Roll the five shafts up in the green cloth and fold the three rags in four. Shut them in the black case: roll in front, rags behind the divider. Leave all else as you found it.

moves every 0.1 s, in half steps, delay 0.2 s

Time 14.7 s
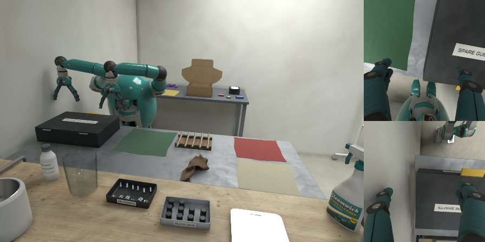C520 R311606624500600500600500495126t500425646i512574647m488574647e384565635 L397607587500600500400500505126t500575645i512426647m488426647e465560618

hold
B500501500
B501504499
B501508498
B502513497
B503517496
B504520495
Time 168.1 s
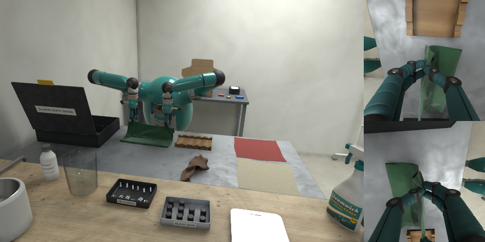C520 R428628587500600500517500599000t500492646i512504646m488505648e363569624 L479631576500600500483500401000t500506646i512493647m488494647e551560594

R495492471503500500500 L496494475503500500500
R495492471 L497494474503500500500
R494494469504500499500 L496494472504500499500
R494494467 L495494474504500499500
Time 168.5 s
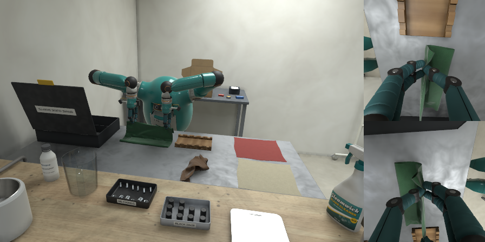C520 R427626581500600502517498598000t500492646i512504646m488505648e365570622 L479630571500600502483502401000t500506646i512493647m488494647e549561593

R494496467504500499500 L495498474504500499500
R495498471504500499500 L497500474504500499500
R496502472504500499500 L496502475504500499500
R495506471503500500500 L496504475504500499500
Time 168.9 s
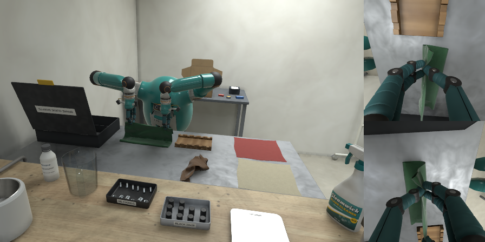C520 R425625574501600505517495598000t500492646i512504646m488505648e368571619 L477629565501600505483505402000t500506646i512493647m488494647e546563591

R495510471504500499500 L496508475504500499500
R495512471504500499500 L497510474504500499500
R495514474504500499500 L496512475504500499500
R495516474504500499500 L497514477504500499500
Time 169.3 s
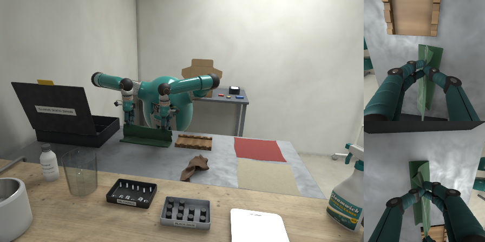C520 R424627568502600509517491598000t500492646i512504646m488505648e372573616 L477630560501600509483509402000t500506646i512493647m488494647e542565589

R495516474504500499500 L497514477504500499500
R496516475504500499500 L497514480504500499500
R497516480504500499500 L496514482504500499500
R497518480503500500500 L498514484
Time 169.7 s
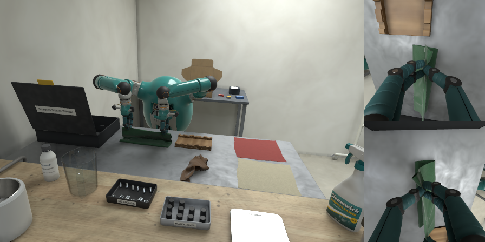C520 R424630563502599512517488598000t500492646i512504646m488505648e374576613 L476632555502599512483512402000t500506646i512493647m488494647e539567587

R495518481503500500500 L498514484503500500500
R496518482503500500500 L498516484504500499500
R496520482504500499500 L498516484
R498520484 L499516486502500499500
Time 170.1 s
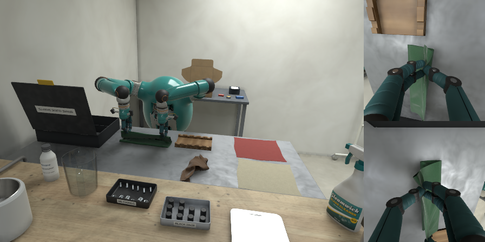C520 R423633559503599515517485597000t500492646i512504646m488505648e378578611 L475635552502599515483515403000t500506646i512493647m488494647e536570585

R498520484503500500500 L499518486504500499500
R498520484503500500500 L499518488
R496520485 L499516488503500500500
R497516487503500500500 L499514488502500499500
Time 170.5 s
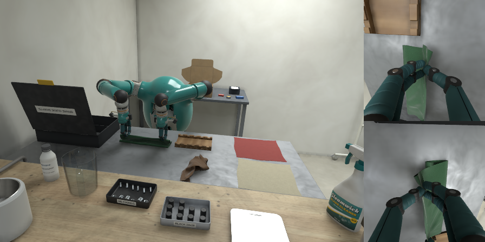C520 R422638555503598518516482597000t500492646i512504646m488505648e382582608 L475640548503598518483519403000t500506646i512493647m488494647e531575584

R499516488 L497514490502500499500
R500514490502500499500 L500514490502500499500
R498512491502500499500 L499510493
R499506496 L499506496
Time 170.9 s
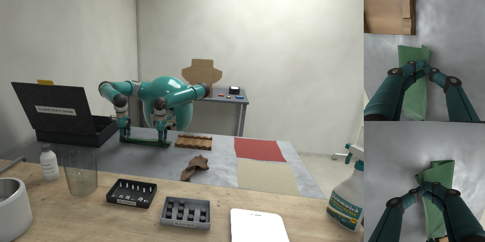C520 R422642552503598520516480597000t500492646i512504646m488505648e385585606 L474643546504598520483520404000t500506646i512493647m488494647e529577583

hold
R500500500
hold
hold
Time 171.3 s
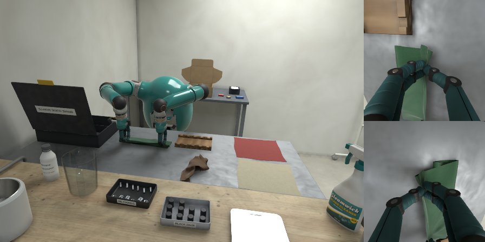C520 R422643552503598520516479596000t500492646i512504646m488505648e385586606 L474644545504598520483520404000t500506646i512493647m488494647e528578583

hold
hold
hold
hold
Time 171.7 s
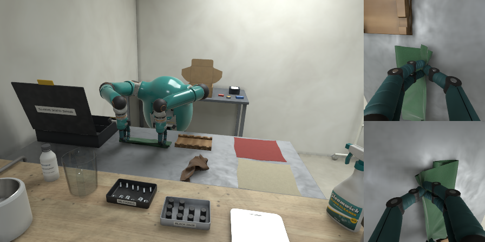C520 R421643551503598520516479596000t500492646i512504646m488505648e385586606 L474644545504598520483520404000t500506646i512493647m488494647e528578583

hold
hold
hold
hold
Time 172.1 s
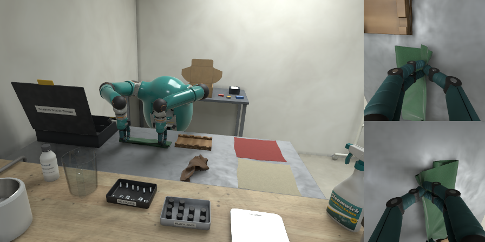C520 R421643551504598520516479596000t500492646i512504646m488505648e385586606 L474644545504598520483520404000t500506646i512493647m488494647e528578583

hold
hold
hold
hold
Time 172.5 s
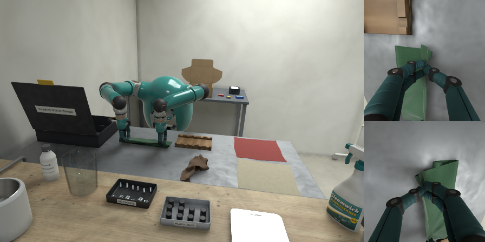C520 R421643551504598520516479596000t500492646i512504646m488505648e385586606 L474644545504598520483520404000t500506646i512493647m488494647e528578583

hold
hold
hold
hold
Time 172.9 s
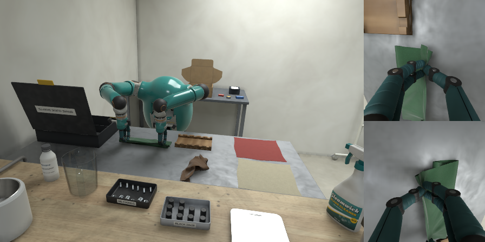C520 R421643551504598520516479596000t500492646i512504646m488505648e385586606 L474644545504598520483520404000t500506646i512493647m488494647e528578583

hold
R499504498 L500502500503500500500
R500510497 L500506497
R500512497503500500500 L499510496
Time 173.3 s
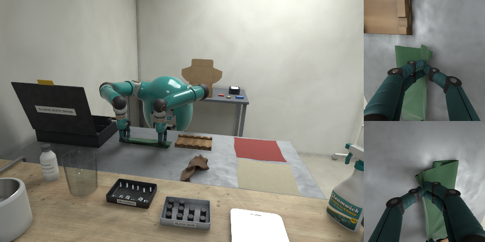C520 R421643551504598520516479596000t500492646i512504646m488505648e385586606 L474644545504598520483521404000t500506646i512493647m488494647e528578582

R500512497 L499510496
R500512497 L500510497502500499500
R498510497502502499500 L500508497
R499506498
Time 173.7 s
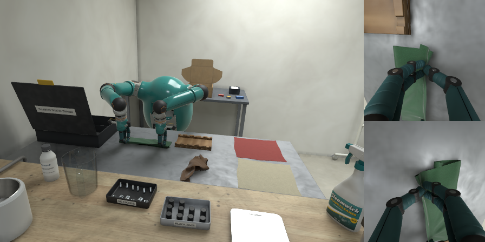C520 R422645551503598522516478596000t500492646i512504646m488505648e387587605 L474646545504598521483522404000t500506646i512493647m488494647e527580582

R500502500500500500500
hold
hold
hold
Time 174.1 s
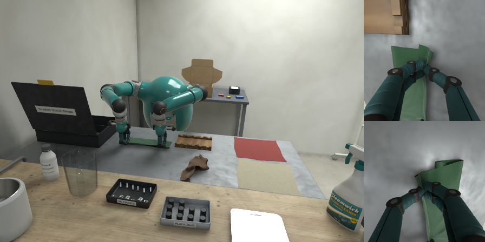C520 R421646551504597522517478596000t500492646i512504646m488505648e387588605 L474646544504597522483522404000t500506646i512493647m488494647e526580582

Rt500506497i500498499m500494497 Lt500494497i500505497m500504498
R500498503t500497499i500506500m500504499 L500498500498500501500t500504499i500496499m500496500
R501498504498500501500t500487499i500515500m500514499 L500498503t500514500i500487500m500486500e505490503
R502496506497500500500t500484500i500518500m500517499 L498498504497500500500t500518500i500484500m500484500
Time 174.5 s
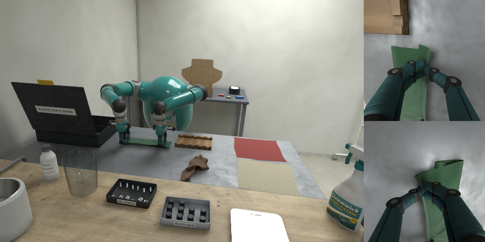C520 R421646551504597522517478596000t500492646i512505646m488505648e386588605 L474646544504597522483522404000t500506646i512493647m488494647e527580582

R502496506497500500500 L498498504497500500500m500487500
R501496504497500500500m500508500 L500498503
R502496503 L500498503498500501500
R504496505497500500500 L500498503496500501500
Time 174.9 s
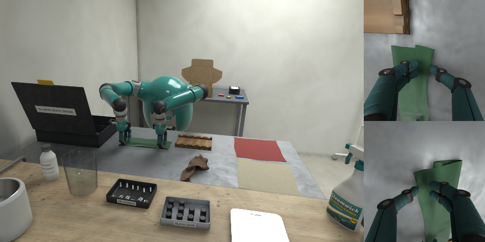C520 R422646552504598520517479596025t500478645i512520646m488520646e385587606 L474646545504598520483521404025t500522646i512480647m488480646e527578582

R502498506496500501500 L500498503
R501498504 L501496504
R500498503 L500498503498500501500
R501498502498500501500
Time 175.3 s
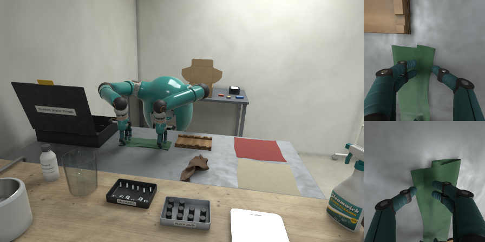C520 R422645553503598518517482597030t500476646i512523646m488523646e383586607 L474646546503598518483518403030t500524645i512477647m488477647e529577583

R501498502 L500498500
L500498500
hold
hold
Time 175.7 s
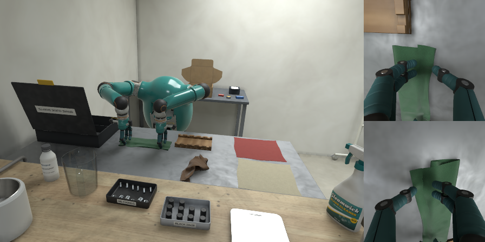C520 R422645553503599517517483597030t500476646i512523646m488523646e382585607 L474645546503598517483518403030t500524645i512477647m488477647e530577583

R503502495494500499500 L496502498493500501500
R507502489488500501500 L489502496486500501500
R507502489484500502500e492484506 L488500494484500502500
R506504488482500504500e492486506 L489502493482500504500
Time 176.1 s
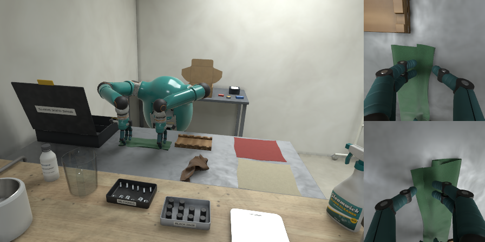C520 R423645552502599513517487598030t500476646i512523646m488523646e382585607 L473645545502599512483513402030t500524645i512477647m488477647e530576583

R503506488482500504500 L493504491482500504500
R501508489484500502500 L494504492485500504500
R498508491486500501500 L497506492488500501500
R498508491488500501500 L498508491488500501500
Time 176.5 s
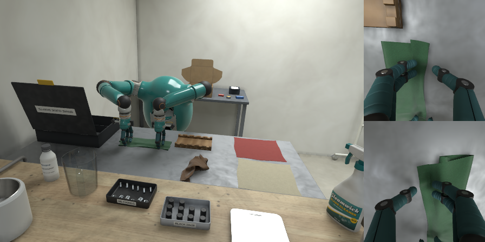C520 R424646549500600500517500599030t500476646i512523646m488523646e379583609 L471646543500600500483500402030t500524645i512477647m488477647e532574584

R499508493488500501500 L498508491488500501500
R499506493488500501500 L501508492490500503500
R498504494491500502500 L498506491490500503500
R499504496493500501500 L498506491491500502500
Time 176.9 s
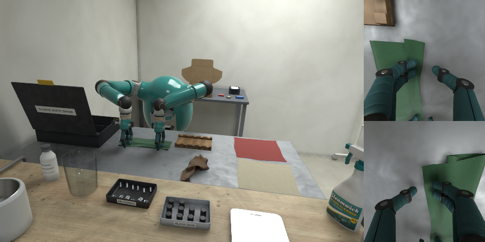C520 R423647547499600491517509598030t500476646i512523646m488523646e377583610 L470648541499600492483492402030t500524645i512477647m488477647e534573584

R499502493494500502500 L500504490
R498500491496500501500 L499502488497500500500
R499500488 L497500487497500500500
R496500485 L497500487
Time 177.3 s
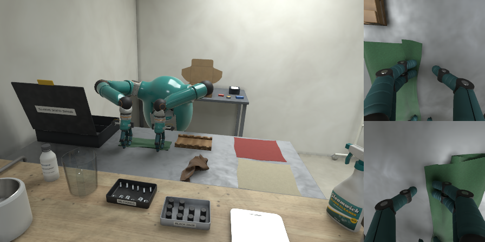C520 R423648546498599487517513598030t500476646i512523646m488523646e377583610 L470649539498599488483488402030t500524645i512477647m488477646e534573584

R498500484 L497500487498500501500
R499500486 L497500487
R499500486498500501500 L497500487
R498500484 L497500487
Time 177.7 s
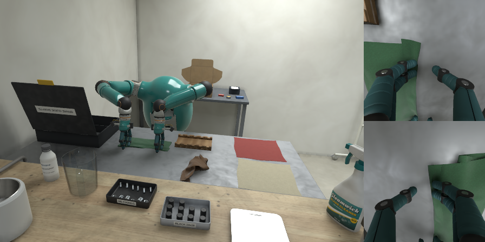C520 R423648543498599487517513598030t500476646i512523646m488523647e379583609 L469649536497599487483486402030t500524645i512477647m488477646e533574584

R496500482 L498500484
R496500482 L498502481
R496500482 L496502482
R496500482 L498500484
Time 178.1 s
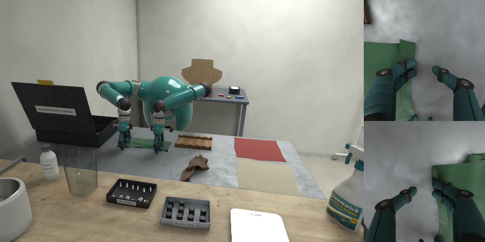C520 R422648539497599486517514598030t500476646i512523646m488523647e381584608 L469649533497599487483486402030t500524645i512477647m488477646e531576583

R498500481 L498498484
R498500481 L498500484
R498500484 L498500484
R497500487 L498500484
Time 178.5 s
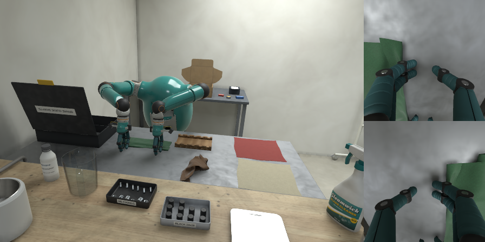C520 R421648535497599486517514598030t500476646i512523646m488523647e384585606 L468649529497599487483487402030t500524645i512477647m488477646e528577583

R497500487 L497500487
R499500488 L497500490
hold
hold
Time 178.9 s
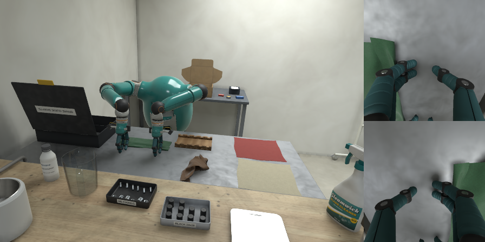C520 R421648532497599486517514598030t500476646i512523646m488523647e386586605 L468649526497599487483486402030t500524645i512477647m488477646e526579582

R500500500
hold
R500498500t500495500i500504500m500504500 Lt500504500i500496500m500495500
R500490503502500499500t500487500i500512500m500513500 L501490504502500499500t500513500i500487500m500487500
R501480507504500499500t500486500i500514500m500514500 L502480509t500514500i500486500m500486500
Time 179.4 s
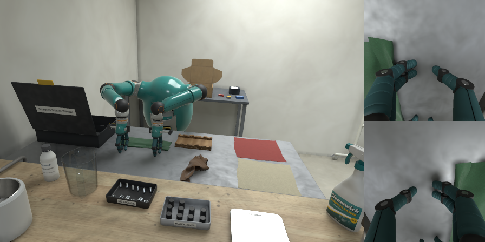C520 R421648532497599486517514598032t500475646i512524646m488524647e386586605 L468649526497599487483486402032t500525645i512476647m488476647e526579582

R501476512504500499500m500511500 L501474512504500499500
R504478515504500499500t500495500 L503476513506500501500
R502482522504500499500 L505482519504500499500
R501486530506500498500 L507488525504500499500
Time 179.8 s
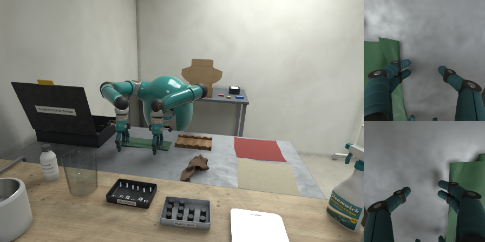C520 R421643534498599489517511598058t500462646i512537646m488537647e386584606 L468644529498599489483489402058t500538645i512463647m488463647e526576583

R500488538506500498500 L510490533506500498500m500499500
R500488546506500501500 L514490537506500498500
R499490551506500501500 L515490542504500499500e527478509
R498494552504500499500e465484520 L515492542506500501500e529478511
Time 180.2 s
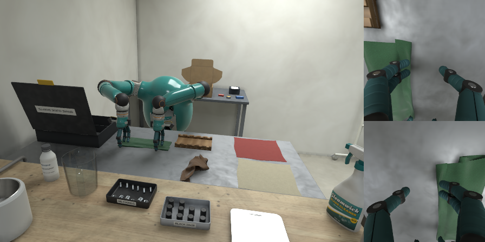C520 R421641542499600493517507598060t500461646i512538646m488538647e381581609 L470641535499600493483493402059t500539645i512463647m488462646e531573584

R497496551504500499500 L515496542
R497494548504500499500 L515496539504500499500
R496500544504500499500 L516500536
R497502538504500499500 L514502535504500499500
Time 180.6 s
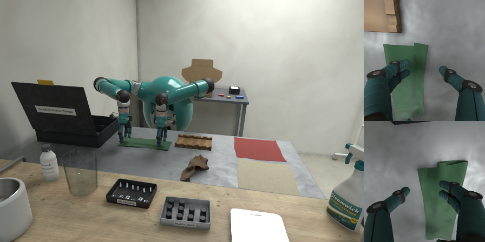C520 R421639553499600496517505598060t500461646i512538646m488538647e373579613 L474640544499600496483496402059t500539645i512463647m488462646e537569586

R497506538504500499500 L514506535504500499500
R497508538504500499500 L516510533
R494510535 L515512532503500500500
R495512532503500500500 L513512530504500499500
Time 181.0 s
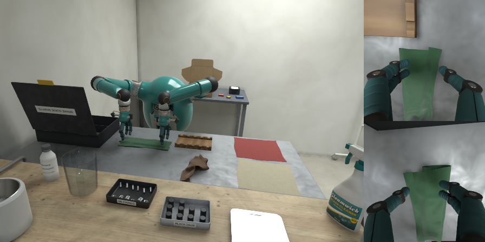C520 R420641562500600498517502599060t500461646i512538646m488538647e368578616 L477641552500600498483498402059t500539645i512463647m488462646e542568588

R497512528 L511510527
R497508522503500500500 L509508521
R498504514 L505504513
R499502506502500499500
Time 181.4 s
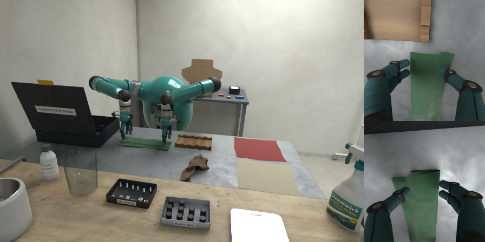C520 R419643568499600499517501599060t500461646i512538646m488538647e365578619 L479643557500600499483499402059t500539645i512463647m488462646e546568588

hold
hold
R500504500 L500504500
R500508500 L500508500
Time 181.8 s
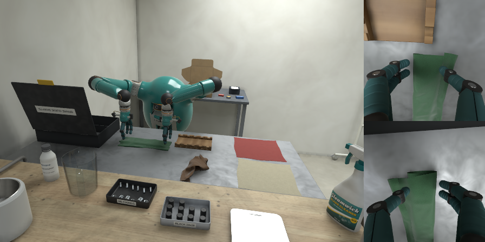C520 R419643569500600500517500599060t500461646i512538646m488538647e364579619 L480643558500600500483500401059t500539645i512463647m488462646e547568589

R500512500 L500512500
R500514500 L500514500
R501514502 L500514500
R501514502 L500514500
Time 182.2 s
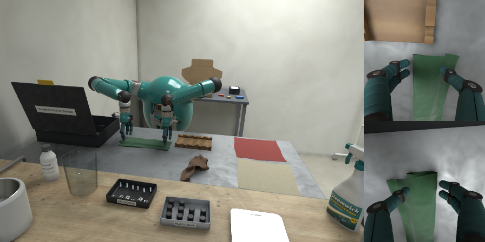C520 R419645569500600500517500599060t500461646i512538646m488538647e364580619 L480646558500600500483500401059t500539645i512463647m488462646e546569588

R500514503 L500514500
R500514503 L500514500
R498512501 L500512500
R500510500 L500510500
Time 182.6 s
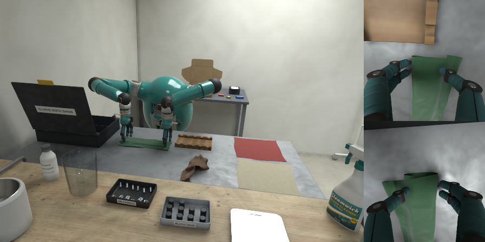C520 R419648569500600500517500599060t500461646i512538646m488538647e364581618 L480649558500600500483500401059t500539645i512463647m488462646e546570588

hold
hold
Li500499500
hold
Rt500504500i500496500m500496500 Lt500496500i500504500m500504500
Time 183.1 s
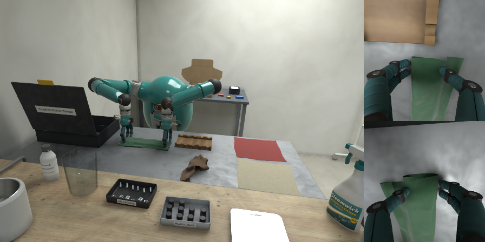C520 R419649569500600500517500599060t500461646i512538646m488538647e364581618 L480649558500600500483500402059t500539645i512463646m488462646e546571587

Rt500505500i500495500m500495500 Lt500495500i500505500m500505500
Rt500505500 Lt500495500
Rt500505500i500495500m500495500 Lt500495500i500505500m500505500
Rt500505500i500495500m500495500 Lt500495500i500505500m500505500
Rt500505500m500495500 Lt500495500i500505500m500505500
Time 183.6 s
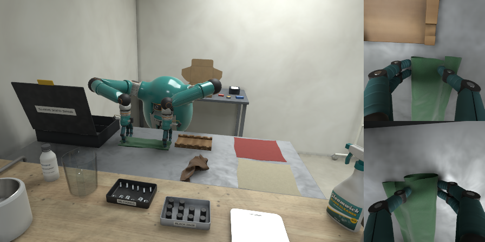C520 R419649569500600500517500599051t500466646i512533646m488533647e364581618 L480649558500600500483500402051t500534645i512467646m488466646e546571587

Rt500505500i500495500m500495500 Lt500495500i500505500m500505500
Rt500505500i500495500m500495500 Lt500495500i500505500m500505500
Rt500505500m500495500 Lt500495500i500505500m500505500
Rt500505500i500496500m500495500 Lt500495500i500505500m500505500
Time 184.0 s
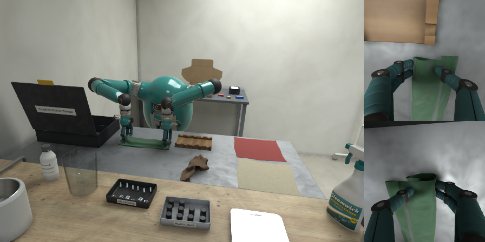C520 R419649569500600500517500599040t500471646i512527646m488528647e364581618 L480649558500600499483499402041t500529645i512472646m488470647e546571587

Rt500505500i500496500m500495500 Lt500495500i500505500m500505500
Rt500505500i500496500m500495500 Lt500495500i500505500m500505500
Rt500505500i500496500m500495500 Lt500495500i500505500m500505500
Rt500505500i500496500m500495500 Lt500495500i500505500m500505500
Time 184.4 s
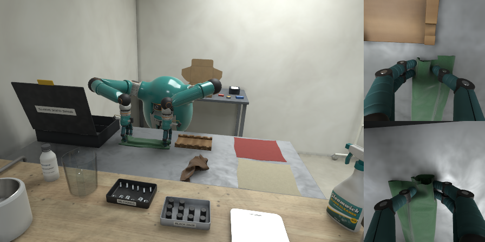C520 R419649569500600499517501599029t500476645i512523646m488522647e364581618 L480649558500600499483499402031t500524645i512478646m488474647e546571587

Rt500505500i500496500m500495500 Lt500496500i500505500m500505500
Rt500505500i500496500m500495500 Lt500496500i500505500m500506500
Rt500505500i500496500m500494500 Lt500495500i500505500m500506500
Rt500505500i500496501m500494500 Li500505500m500506499
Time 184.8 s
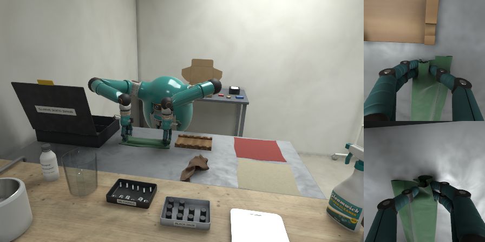C520 R419649569500600499517501599020t500481646i512518646m488518647e364581618 L480649558500600499483499402022t500520645i512484647m488478647e546571587

Rt500506499i500496500m500494499 Lt500495500i500505500m500506499
Rt500506500i500495500m500493499 Lt500495500i500505500m500506499
Rt500506500i500494500m500493499 Lt500495500i500505500m500506500
Rt500501500i500495500 Lt500500499i500505500m500506500
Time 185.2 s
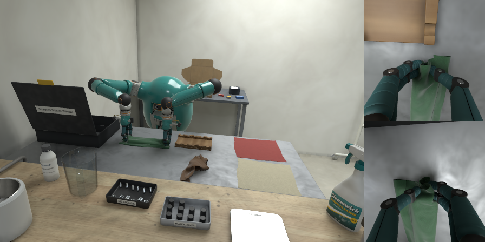C520 R420649569500600499517500599011t500485646i512514647m488514647e364581618 L480649558500600499483499402013t500515646i512489647m488482647e546571587

Ri500494500m500493499 Lt500501500i500506500m500506500
Ri500494499m500492499 Li500506500m500507499
Ri500494499 Li500506499m500507499
Ri500494500m500497499 Li500506499m500507499
